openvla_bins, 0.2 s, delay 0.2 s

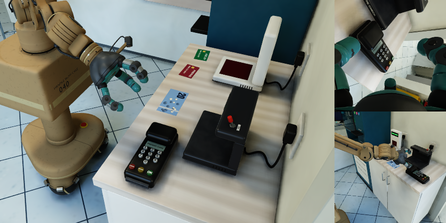R -94 -59 778, 75 66 9, -5 20 -98, 90, tips 0 -57 120, 46 26 120, -50 29 120. Camera 1545, 3 -75 -66

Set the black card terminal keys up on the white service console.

128 128 128 128 128 128 243 128 123 128 133 130 128 123 131 128
